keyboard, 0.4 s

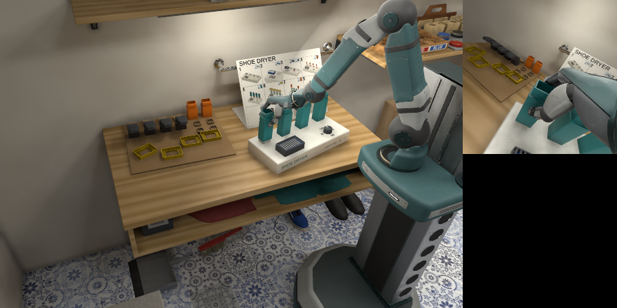R 149 793 1215, -36 93 -4, -51 -16 84, 30, tips 15 25 124, 23 70 125, 7 70 125. Base. Camera 1751, 1 62 78, 100 -1 0

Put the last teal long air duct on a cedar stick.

> d1 f13 x15
